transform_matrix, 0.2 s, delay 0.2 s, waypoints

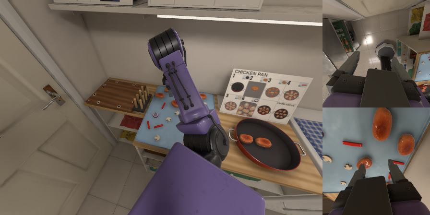R 398 -606 89, -15 -10 -98, 55 -83 0, 68. L 493 322 405, 0 0 -100, 0 -100 0, 94. Base. Head -54 49. Camera 97 -63 612, 38 -54 -75, -81 -58 0
right matrix: 0.819 0.554 -0.147 0.398 0.546 -0.832 -0.096 -0.606 -0.175 -0.002 -0.984 0.089; gripper: 0.068
left matrix: 1.000 0.000 0.000 0.493 0.000 -1.000 -0.002 0.322 0.000 0.002 -1.000 0.405; gripper: 0.094
base: 0.000 0.000 0.000
head: -0.948 0.849

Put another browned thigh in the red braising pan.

right matrix: 0.820 0.554 -0.144 0.396 0.546 -0.833 -0.095 -0.608 -0.173 -0.001 -0.985 0.088
left matrix: 1.000 -0.001 0.001 0.493 -0.001 -1.000 0.001 0.319 0.001 -0.001 -1.000 0.406
base: 0.003 0.000 0.020
